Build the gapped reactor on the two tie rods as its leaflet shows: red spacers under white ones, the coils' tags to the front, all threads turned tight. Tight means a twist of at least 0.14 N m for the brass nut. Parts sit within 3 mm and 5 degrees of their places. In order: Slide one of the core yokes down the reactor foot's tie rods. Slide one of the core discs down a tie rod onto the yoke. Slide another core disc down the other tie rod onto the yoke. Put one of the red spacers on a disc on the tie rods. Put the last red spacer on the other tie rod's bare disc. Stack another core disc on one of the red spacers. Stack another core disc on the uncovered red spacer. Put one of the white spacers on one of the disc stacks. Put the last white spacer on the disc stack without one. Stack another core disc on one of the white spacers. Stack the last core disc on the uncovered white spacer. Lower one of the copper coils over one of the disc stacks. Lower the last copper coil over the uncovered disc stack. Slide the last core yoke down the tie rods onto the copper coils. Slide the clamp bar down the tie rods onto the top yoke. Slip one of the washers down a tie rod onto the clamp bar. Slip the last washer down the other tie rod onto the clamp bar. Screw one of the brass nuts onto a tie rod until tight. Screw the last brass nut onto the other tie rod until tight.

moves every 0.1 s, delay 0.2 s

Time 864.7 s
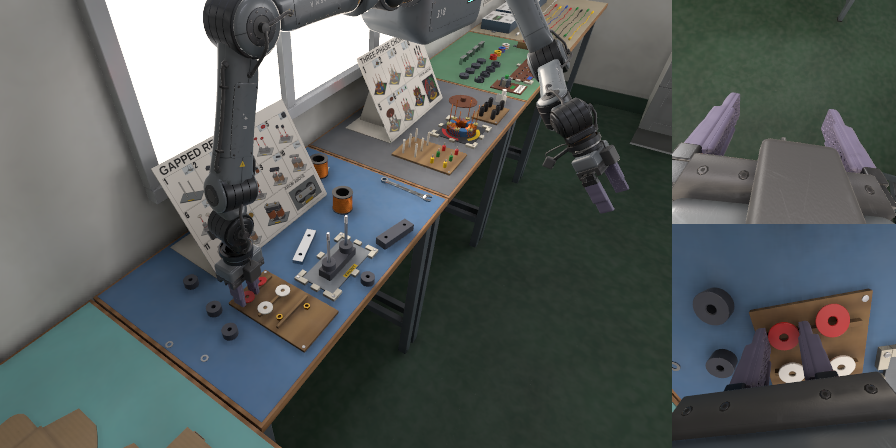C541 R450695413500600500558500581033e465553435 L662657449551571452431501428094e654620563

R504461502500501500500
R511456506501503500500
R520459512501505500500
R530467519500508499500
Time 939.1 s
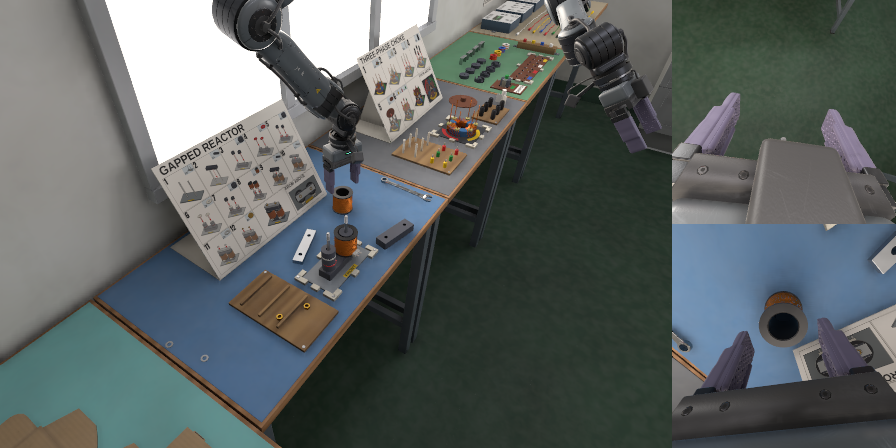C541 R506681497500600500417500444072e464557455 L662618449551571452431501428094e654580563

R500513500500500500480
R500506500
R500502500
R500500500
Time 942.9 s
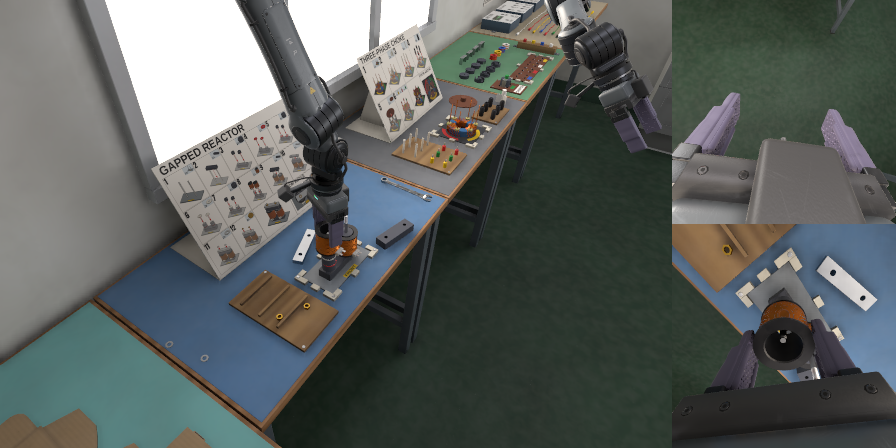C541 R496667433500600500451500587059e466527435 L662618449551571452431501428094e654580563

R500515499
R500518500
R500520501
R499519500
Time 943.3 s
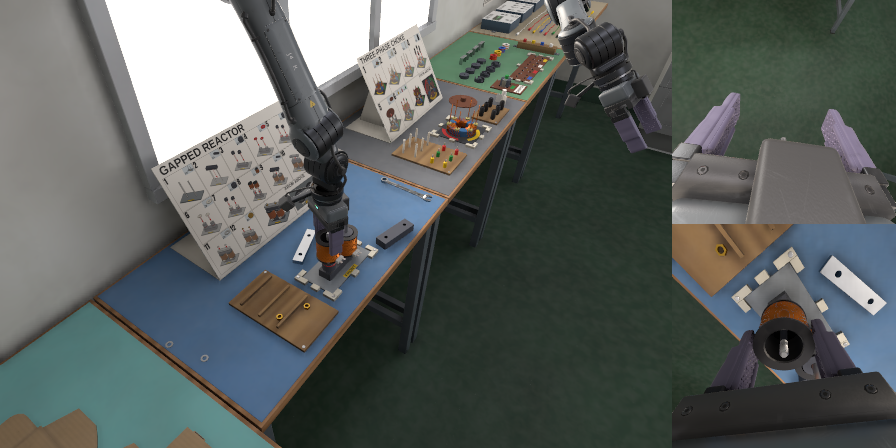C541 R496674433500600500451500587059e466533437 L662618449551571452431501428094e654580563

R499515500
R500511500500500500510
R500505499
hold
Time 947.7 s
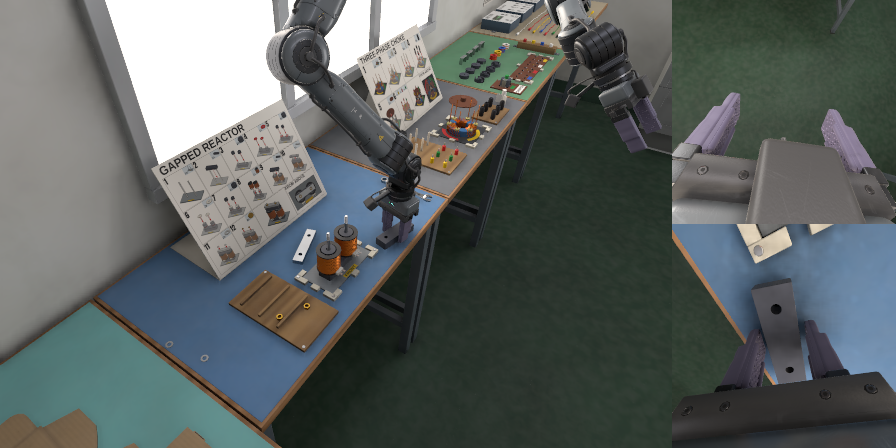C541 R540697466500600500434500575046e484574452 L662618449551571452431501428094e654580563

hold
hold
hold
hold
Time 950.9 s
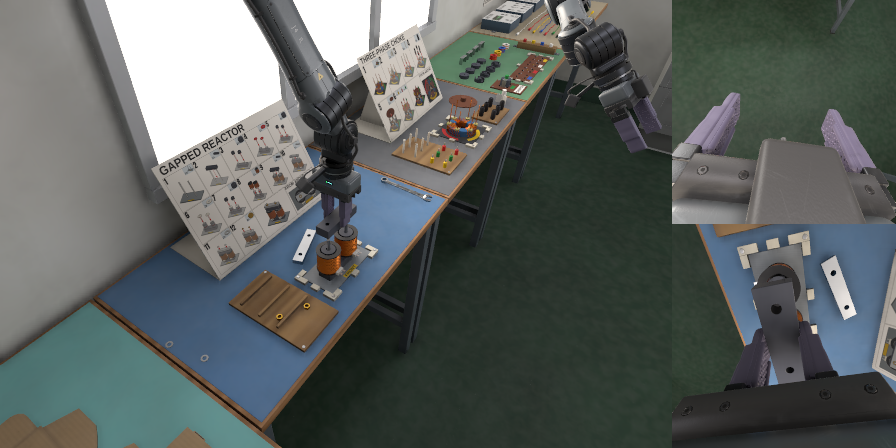C541 R501662440500600500419500559034e466524435 L662618449551571452431501428094e654580563

R500519500
R500524500
R500520500
R500513500500500500510
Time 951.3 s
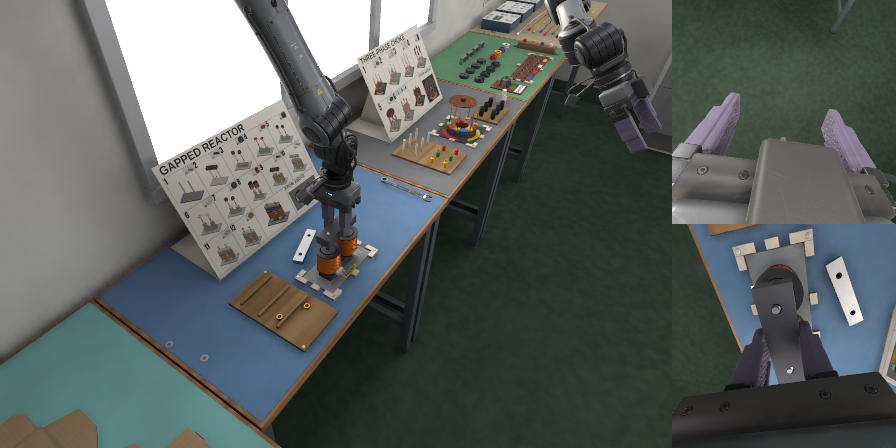C541 R501670440500600500419500559034e466531437 L662618449551571452431501428094e654580563

R500506499
hold
hold
hold
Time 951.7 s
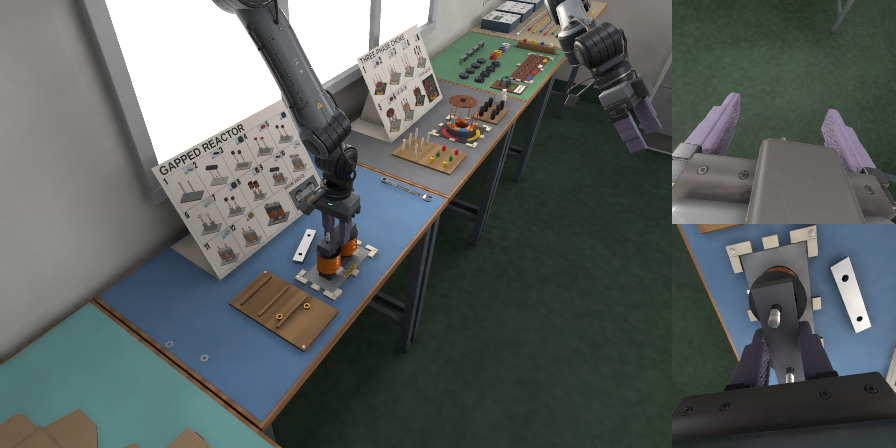C541 R501675440500600500419500559034e466538439 L662618449551571452431501428094e654580563

hold
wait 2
R499492500
R498483501500499500500
R494479504500497500500
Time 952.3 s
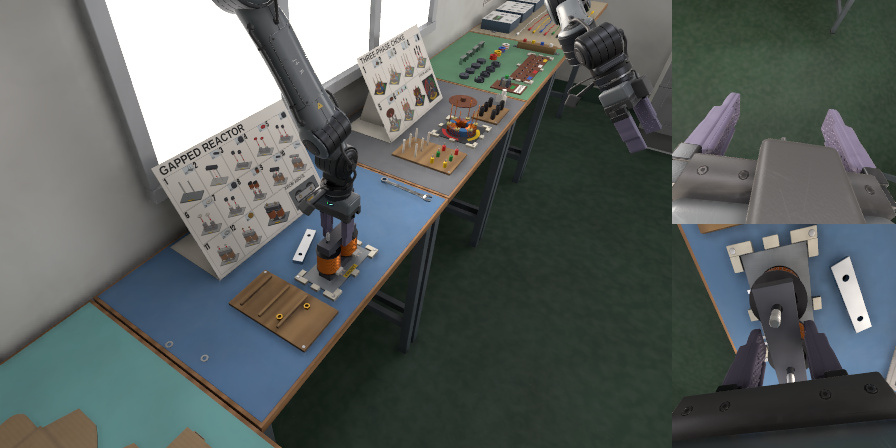C541 R501675440500600500419500559044e466538439 L662618449551571452431501428094e654580563

R488480510500494500497
R477491518501489500500
R470504523501485500500
R467515526500484500500
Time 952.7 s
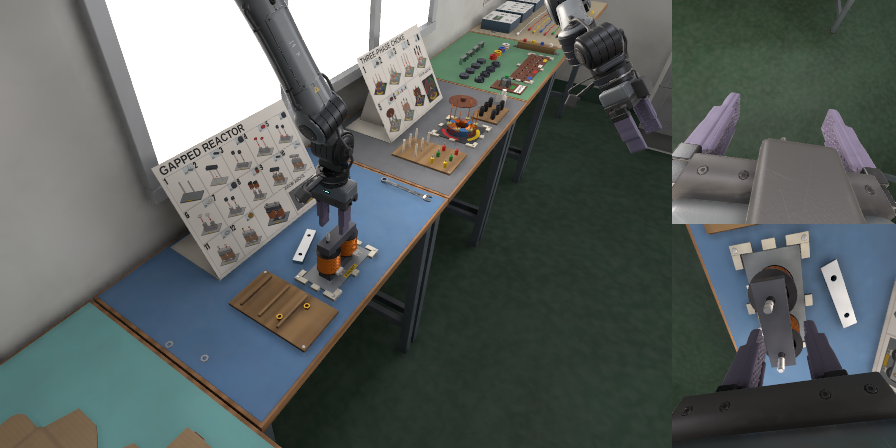C541 R498667442500600500416500554044e466528436 L662618449551571452431500428094e654580563

R468523525500485500500
R476532520500489500500
R485536512499493500500
R493529506500496500497
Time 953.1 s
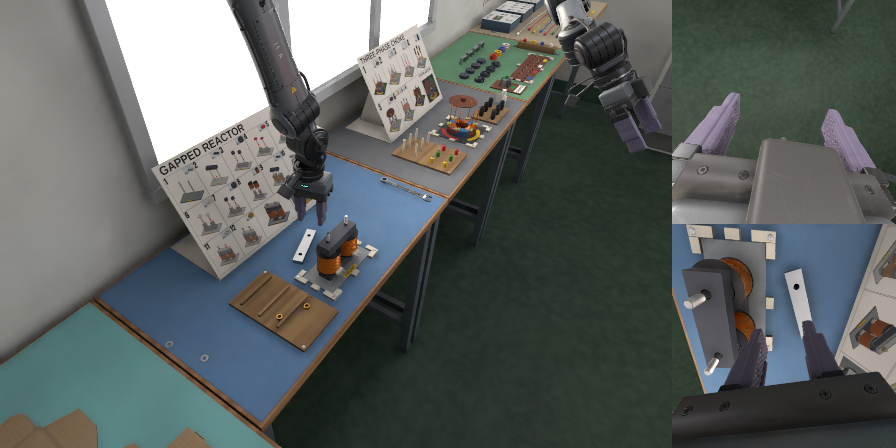C541 R484673453500600501406500533041e463531439 L662618449551571452431500428094e654580563

R497519501
R500509499
hold
R500500500
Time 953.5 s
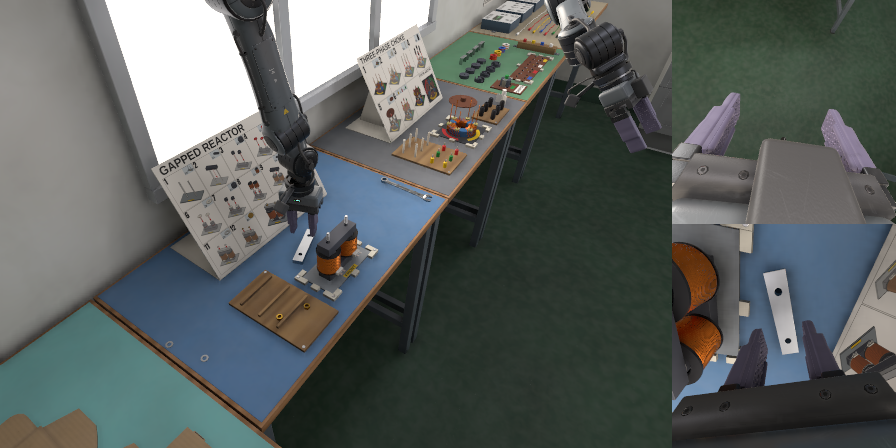C541 R480685456500600500404500527041e463542445 L662618449551571452431501428094e654580563

hold
hold
hold
R500507500
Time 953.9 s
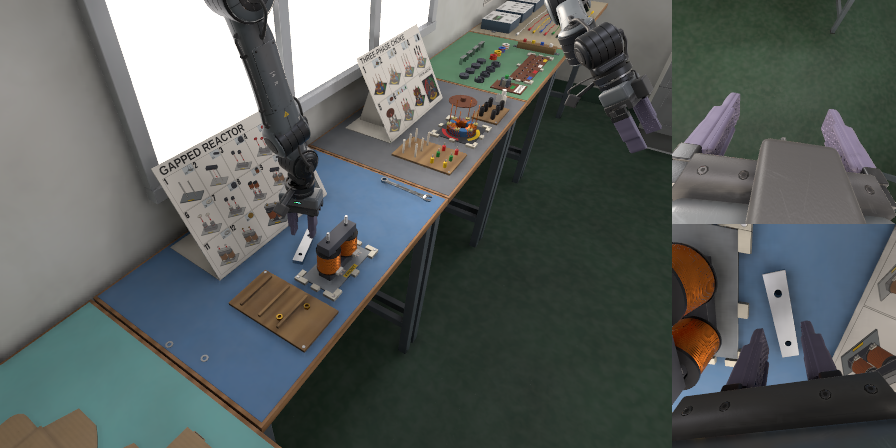C541 R480686456500600500404500527038e463543445 L662618449551571452431501428094e654580563

R500515500
R501522500
R500525500
R500519500
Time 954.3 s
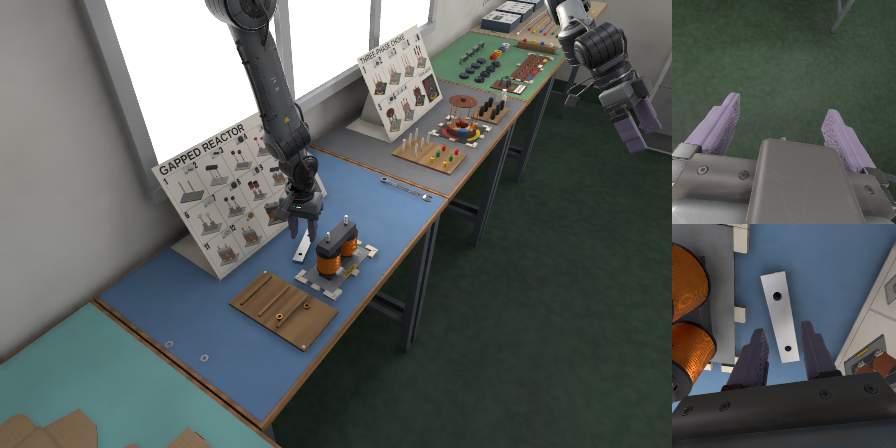C541 R480691456500600501404500527038e463546447 L662618449551571452431501428094e654580563

R500511500
R500505499499500500500
hold
hold
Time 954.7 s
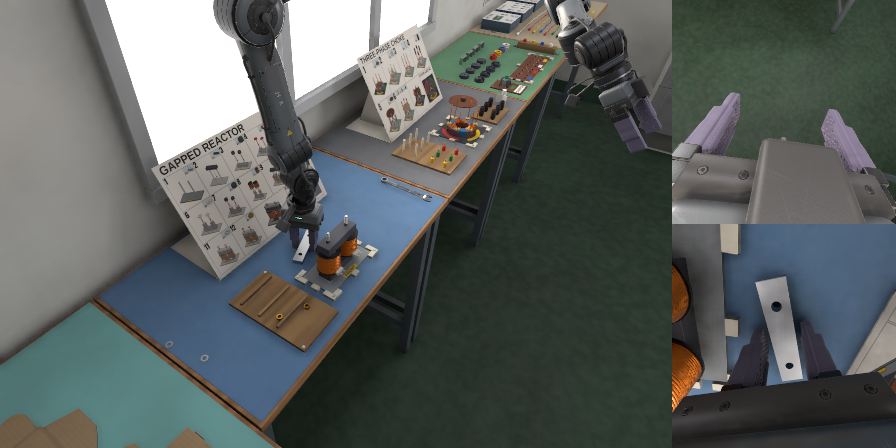C541 R480698456500600500404500527038e465554450 L662618449551571452431501428094e654580563

R500499500500500500481
hold
hold
hold
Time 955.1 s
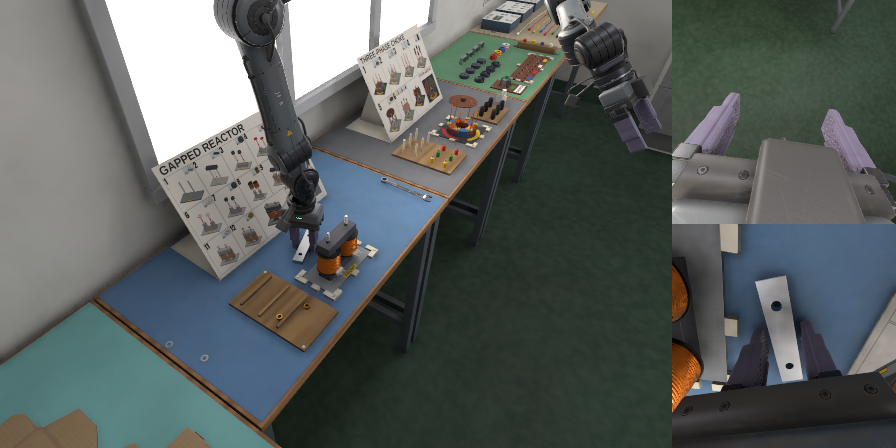C541 R480698456500600500404500527038e465554451 L662618449551571452431501428094e654580563

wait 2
R500499500
R500492500
R500482499
R499470498
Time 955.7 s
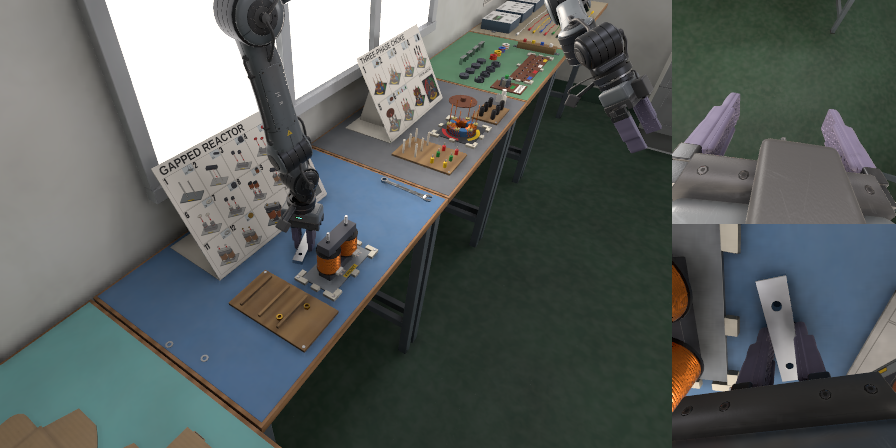C541 R480698456500600500404500527025e465554451 L662618449551571452431501428094e654580563

R500461499
R503457498500502500500
R507457495500504500500
R515460489501507500500
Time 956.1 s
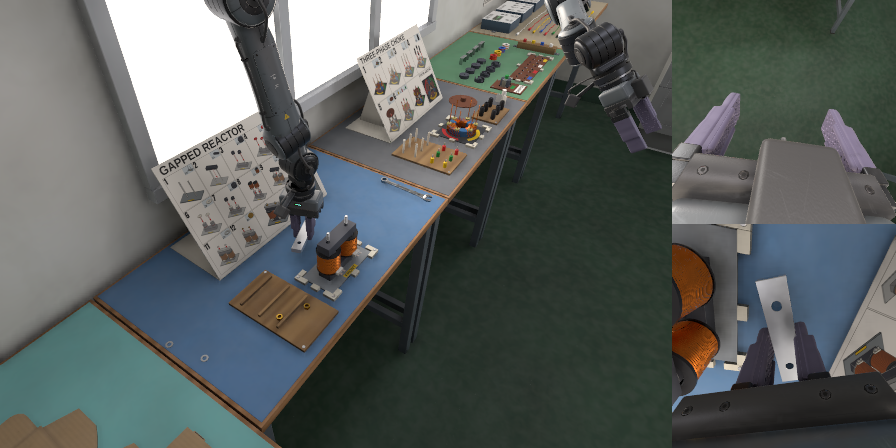C541 R480688456500600500404500527025e463542445 L662618449551571452431501428094e654580563

R522464483501510500500
R529471477500513500500
R533478475500516500500
R531485477500515500500
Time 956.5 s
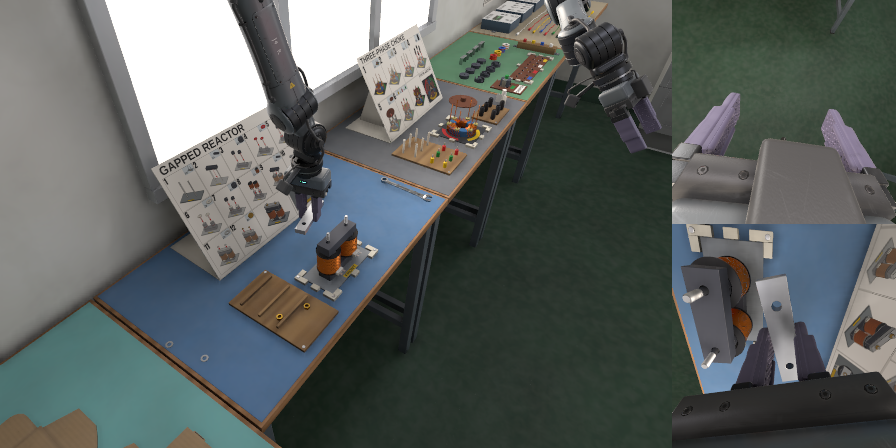C541 R487667451500600500407500537025e464526437 L662618449551571452431500428094e654580563

R524492482500511500500
R515500489500507500500
R507506495
R502505499500501499500
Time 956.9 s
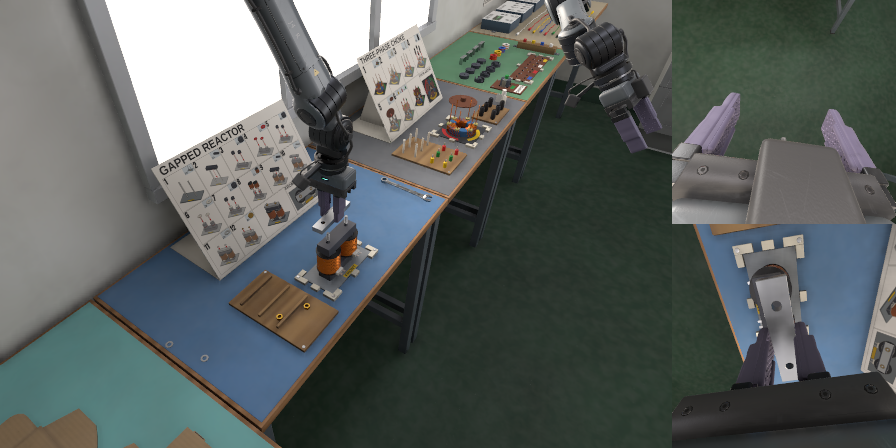C541 R499660441500600500417500556025e466522434 L662618449551571452431501428094e654580563

hold
hold
R500500500
R500501500
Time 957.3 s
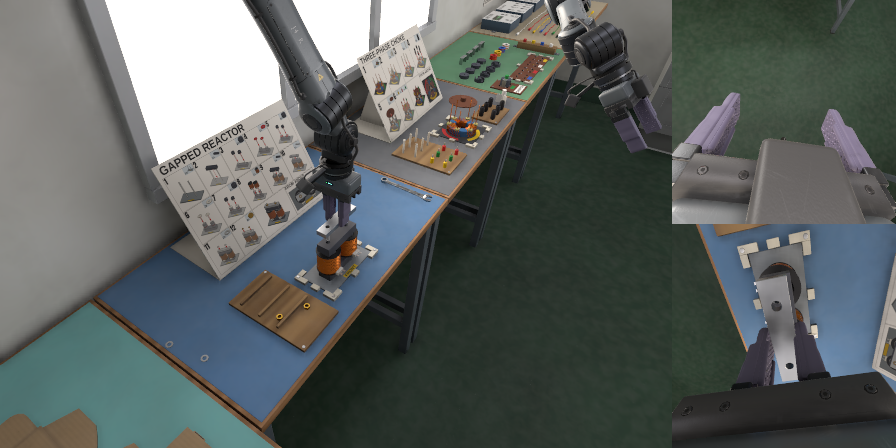C541 R501662440500600500419500558025e466524435 L662618449551571452431501428094e654580563

R500503501
R501506501
R501507501
R500508500500500501500
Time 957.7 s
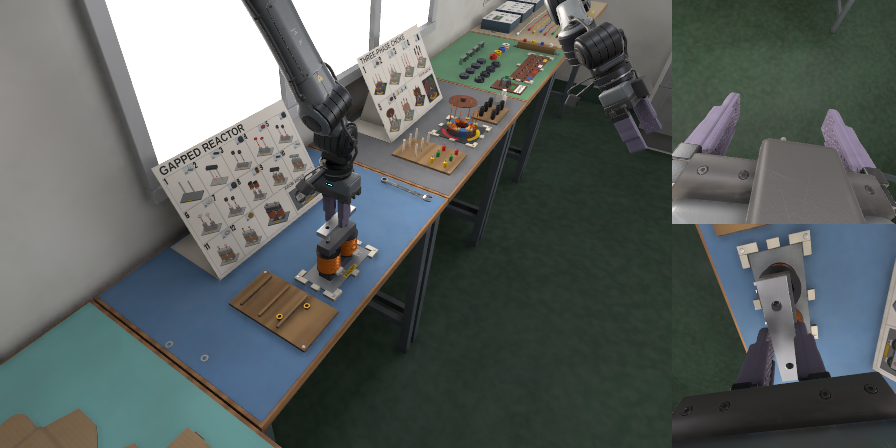C541 R501663440500600500419500558025e466525435 L662618449551571452431501428094e654580563

R500512500
R500515500
R500512500
R500508500500500500510
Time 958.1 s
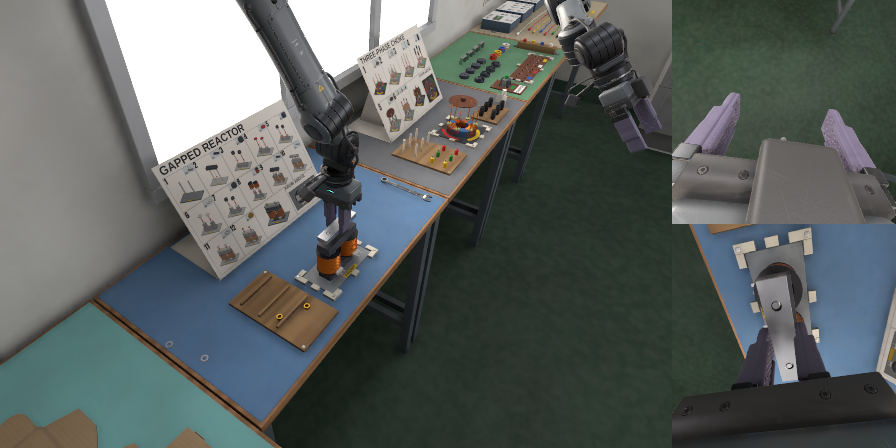C541 R502668440500600500419500558025e466530436 L662618449551571452431501428094e654580563

R500504500
hold
hold
hold
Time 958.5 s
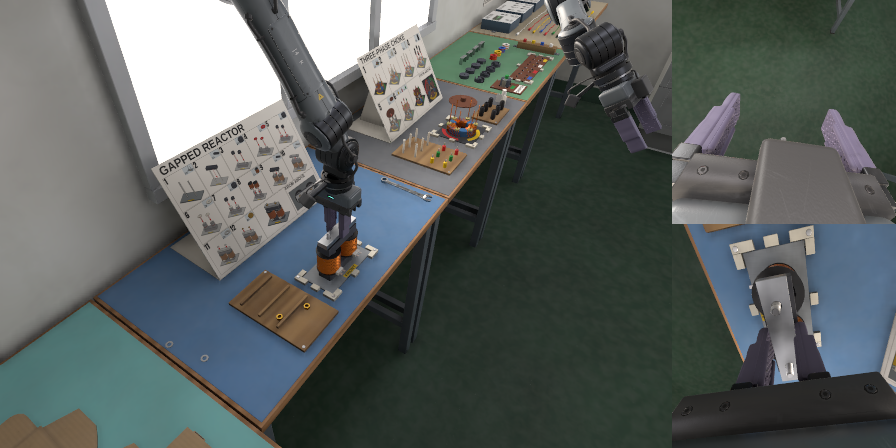C541 R502671440500600500419500558027e466534438 L662618449551571452431500428094e654580563

hold
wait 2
R499490500
R497479498
R489471492
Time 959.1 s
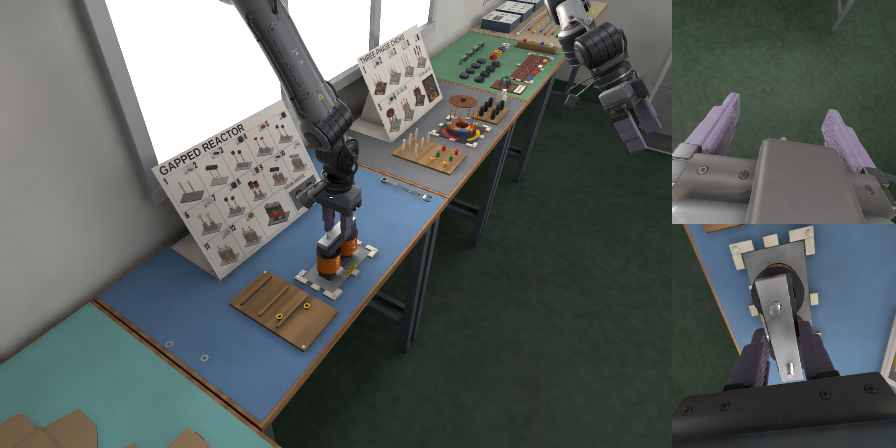C541 R502670441500600500419500558035e466534438 L662618449551571452431501428094e654580563

R480469487
R468474480
R459481474500500499497
R455484471
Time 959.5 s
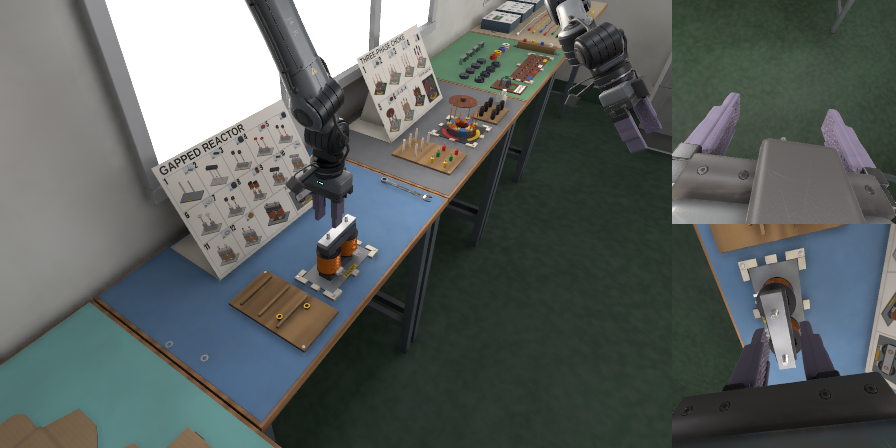C541 R495658436499600500419500558035e466520434 L662618449551571452431500428094e654580563

R454485471500500500500
R455485471
R455485472500500500497
R456485472
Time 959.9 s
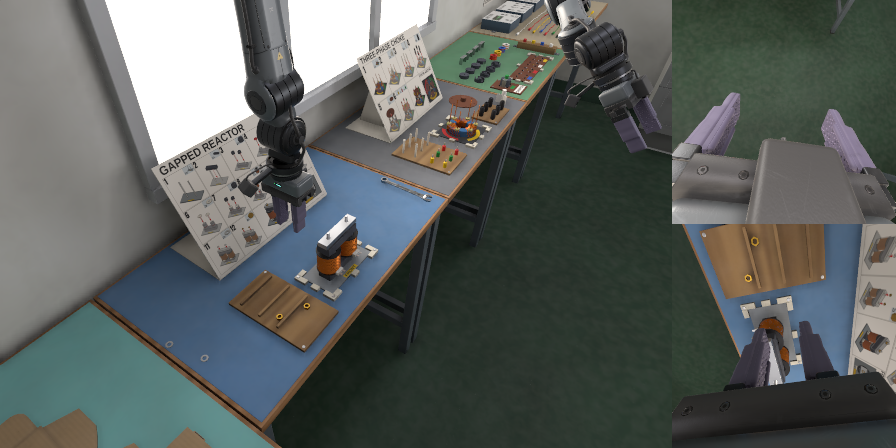C541 R475651424500600500419500558032e469506431 L662618449551571452431500428094e654580563

R455485472
R455485472
R455485471
R455485471
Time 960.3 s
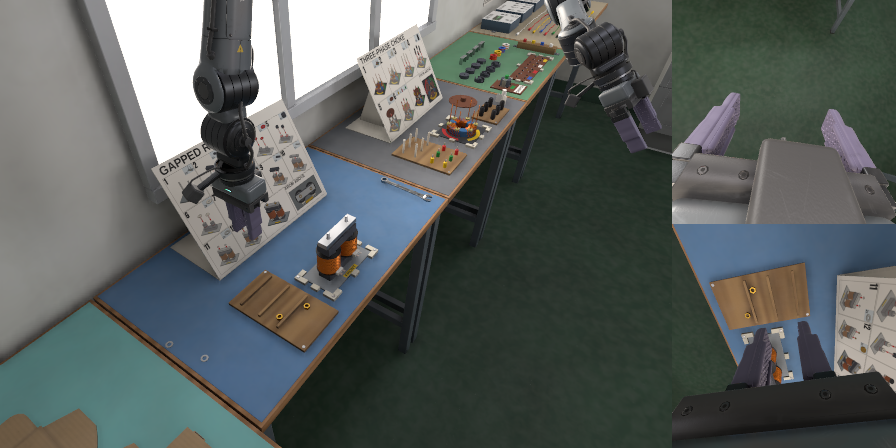C541 R454644411500600500419500558031e471502431 L662618449551571452431500428094e654580563

R455485472500500500497
R455485472
R456485472
R457486473
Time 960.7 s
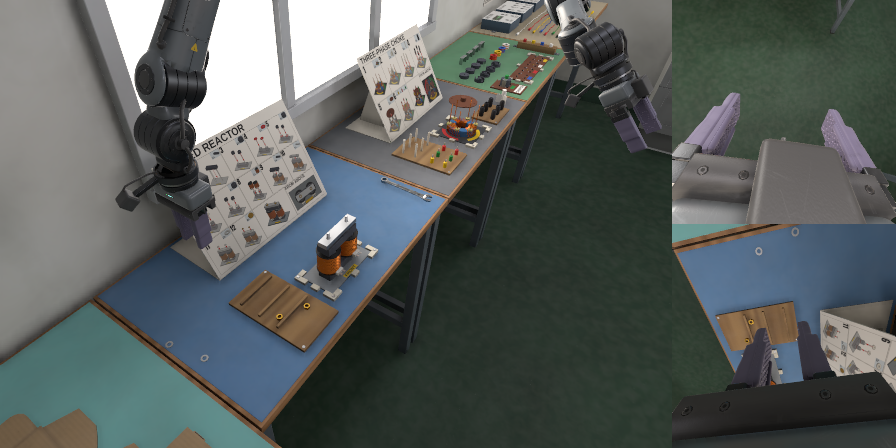C541 R434637399501600500419500558031e469504431 L662618449551571452431500428094e654580563

R460487474
R469490480
R480493487
R490497493
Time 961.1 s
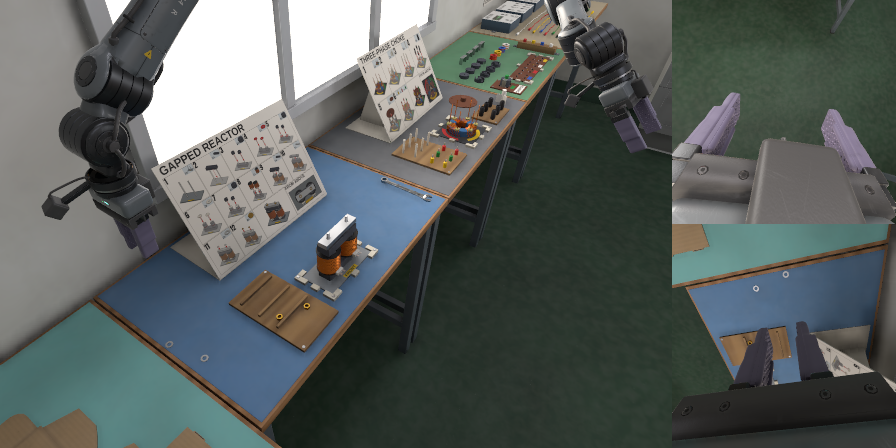C541 R416631387501600501419500558028e465516434 L662618449551571452431500428094e654580563

hold
hold
hold
hold
R499502500 L500502500
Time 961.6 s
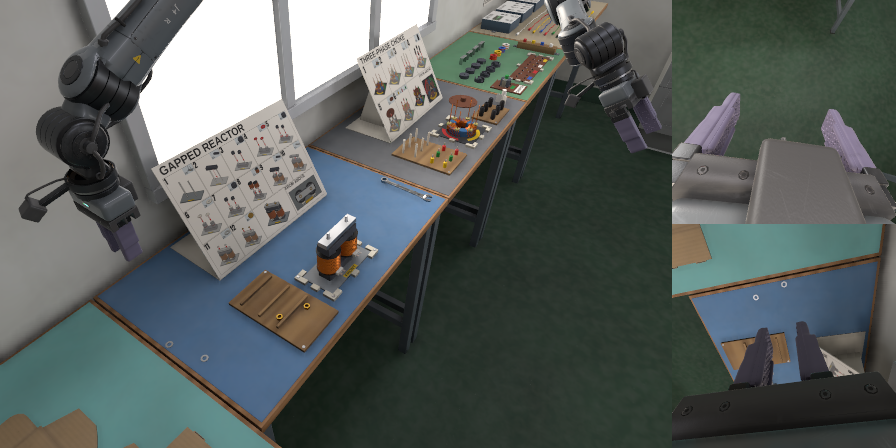C541 R412630385500600500419500558028e464522436 L662618449551571452431501428094e654580563

R500506500e500505500 L500506500e500507500
R500511500e500509499 L500511500e500512500
R500515500e500514499 L500515500e501516500
R500518500e500518499 L500518500e501519500
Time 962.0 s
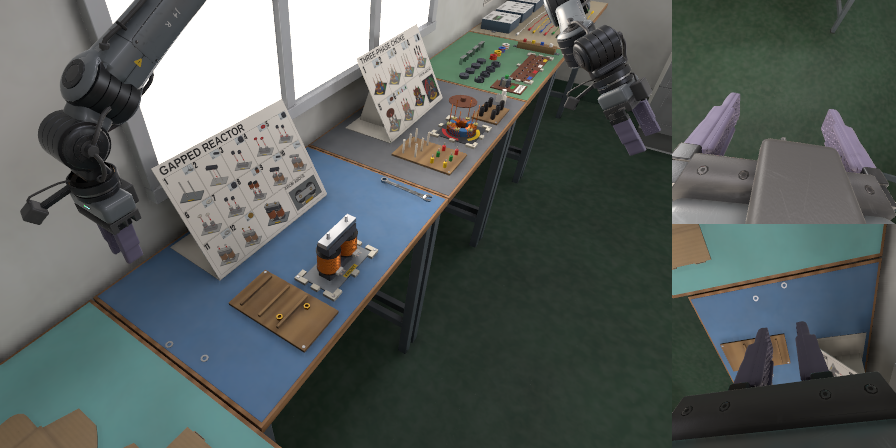C541 R412632385500600500419500558028e464523436 L662620449551571452431501428094e654581563

R500523500e500522500 L500522500e500522500
R500526500e500526501 L500525500e499522500
R500527500e500527501 L500527500e499522501
R500523499e500523500 L500524500e499521501
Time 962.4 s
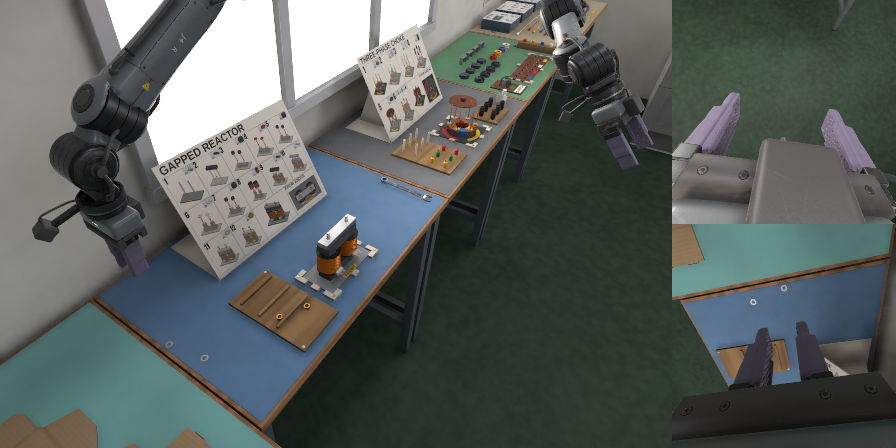C541 R412641385500600500419500558028e464531436 L662629449551571452431501428094e654590563

R500520500e500520500 L500520500e500520500
R500520500e500519499 L500519500e500520500
R500521500e500520500 L500521500e500521500
R500521500e500521500 L500521500e500521500
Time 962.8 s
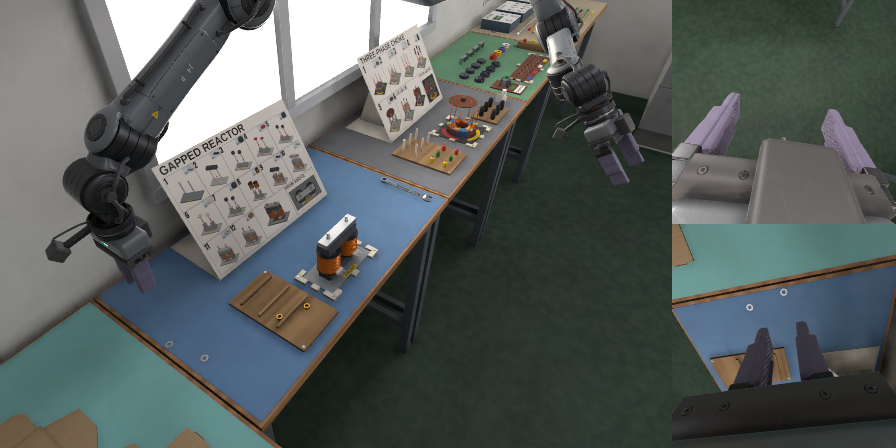C541 R412651385500600500419500558028e464542437 L662639449551571452431501428094e654599563

R499520500e501520499 L500519500e500520500
R500520499e501520500 L500520500e500520500
R500520499e500519500 L500520500e500520500
R500521501e500519500 L500520500e500520500
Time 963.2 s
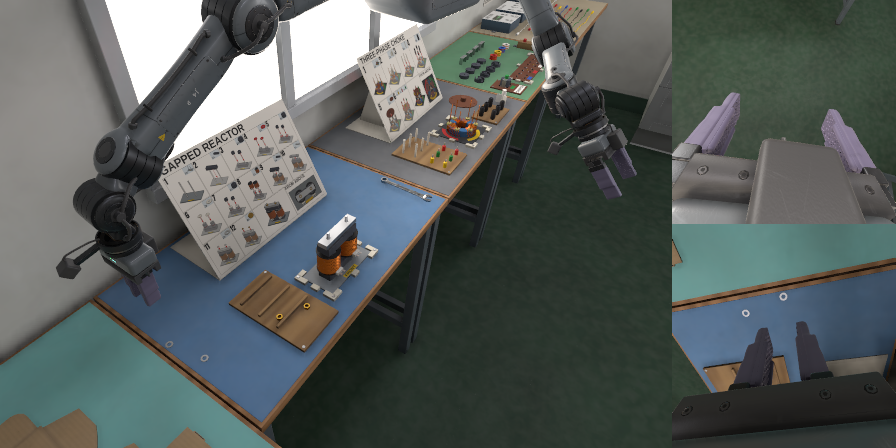C541 R412659385500600500419500558028e464552437 L662647449551571452431501428094e654609563

R500520500e500519499 L500519500e500520500
R500520499e500519499 L500520500e500520500
R500520500e500520500 L500521500e500521500
R500521500e500520500 L500521500e500521500
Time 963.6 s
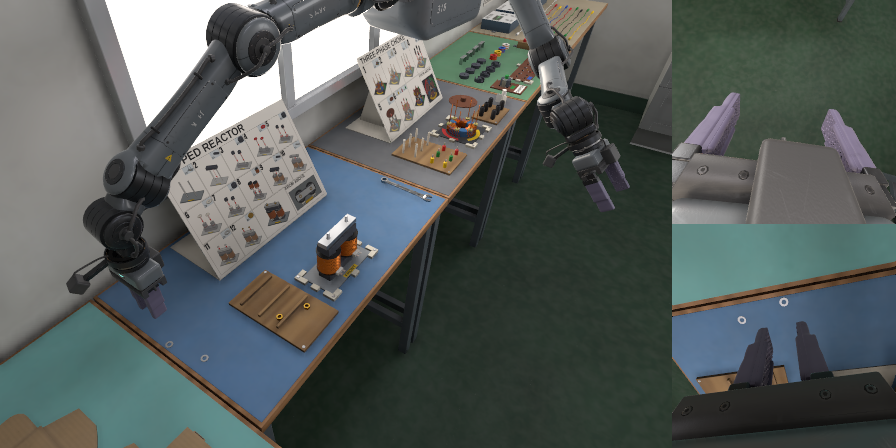C541 R412670385500600500419500558028e464561437 L662658449551571452431500428094e654618563

R500520500e500520499 L500521500e500521500
R499521500e500521500 L500521500e500521500
R500522499e500521500 L500521500e500521500
R500522501e500521500 L500521500e500521500
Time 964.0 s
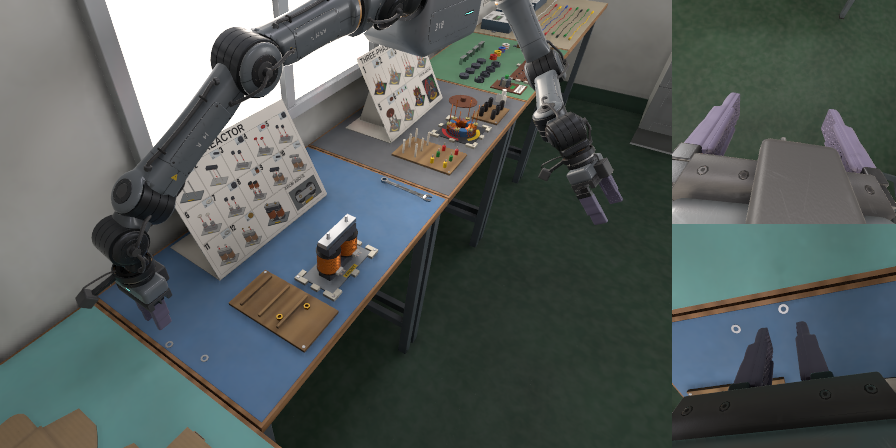C541 R412679385500600500419500558028e464570437 L662667449551571452431501428094e654627563

R500521500e501520499 L500521500e500521500
R500520499e501520499 L500521500e500521500
R500520500e500520500 L500520500e500521500
R500519500e500517499 L500518500e500520500
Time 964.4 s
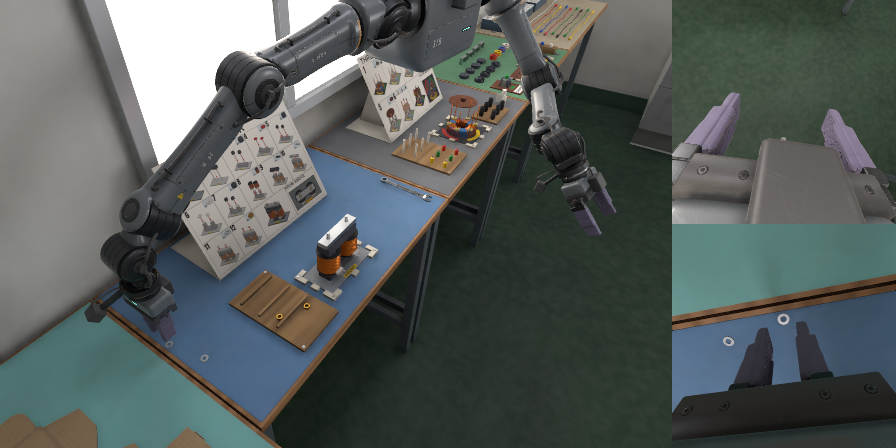C541 R412688385500600500419500558028e464580437 L662676449551571452431501428094e654637563

R500515500e500514499 L500515500e501520500
R500510500e500509499 L500510500e501514500
R500506500e500505499 L500506500e500507500
hold
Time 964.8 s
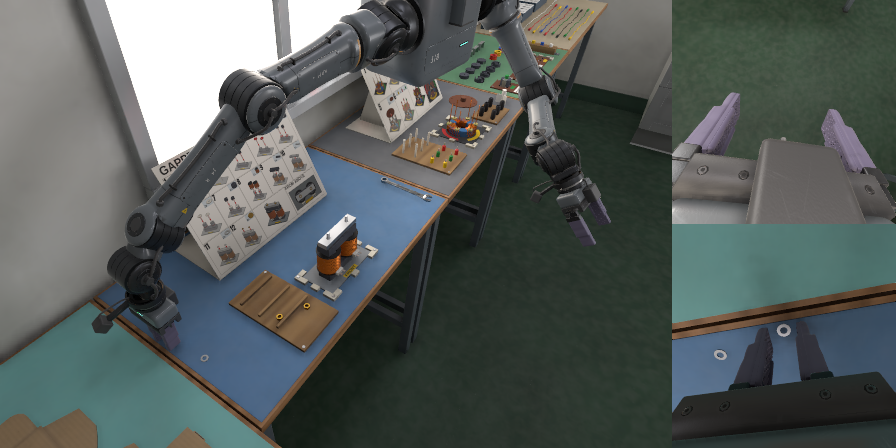C541 R412696385500600500419500558028e464587436 L662684449551571452431500428094e654646563

hold
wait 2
R499500500500500500497
R499501500500500500496
R500503500
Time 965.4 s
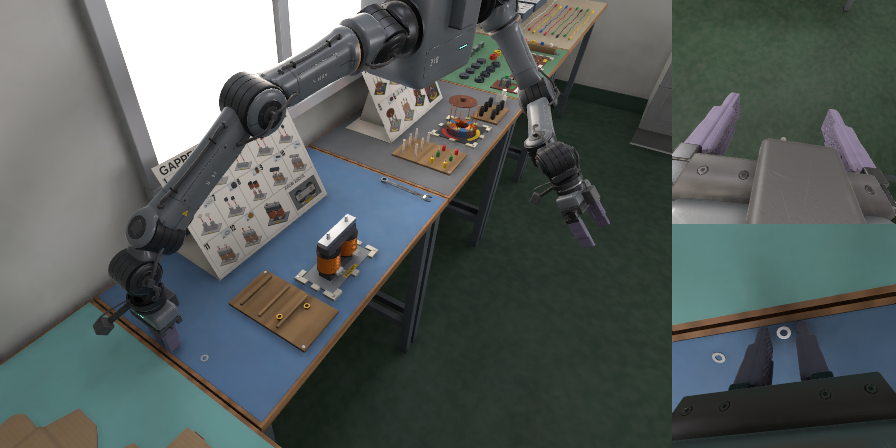C541 R412697385500600500419500558028e464589436 L662685449551571452431501428094e654648563

R500503500
R500503500
hold
R500503500
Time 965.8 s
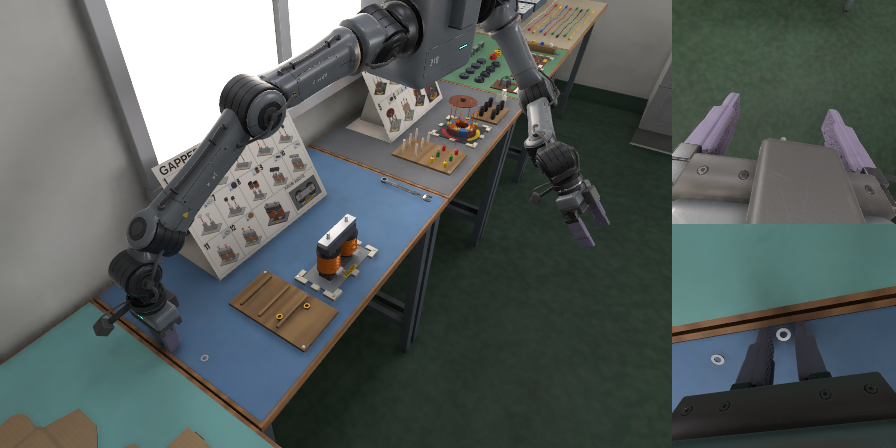C541 R412698385500600500419500558024e464590436 L662685449551571452431501428094e654648563

hold
R500503500
R500503500
R500500500
